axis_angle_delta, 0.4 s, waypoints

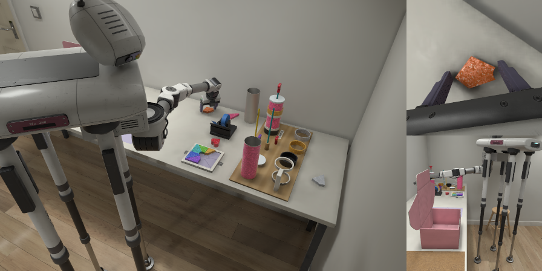R 662 614 20, -4 37 -93, 100 7 -1, 83. Base. Camera 195 -863 1003, 22 76 -61, 96 -28 0

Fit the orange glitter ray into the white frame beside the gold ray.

position: 0.0 0.0 0.3; gripper: 6.6
